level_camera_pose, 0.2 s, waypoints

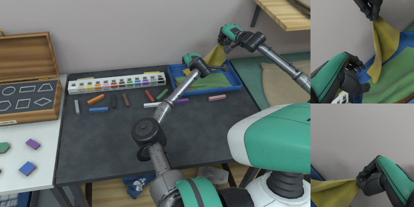R 310 615 1007, -10 82 56, -41 -54 73, 0, tips 16 36 123, 22 48 125, 5 45 124, -12 47 122, -28 49 109. L 179 707 906, -5 93 36, 0 37 -93, 40, tips 15 -20 125, 21 -74 126, 4 -75 126, -13 -75 122, -28 -77 109. Base. Camera 1593, 1 72 70, 100 -1 0
R578654502490582556459446573000t500500500i500500500m500500500r500500500l500500500 L545677476495593536500537407040t500500500i500500500m500500500r500500500l500500500 B500500500

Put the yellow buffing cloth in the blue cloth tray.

R577653501491583555459447574000t503531484i496479490m500492495 L547678477494592539503540408040t500501500
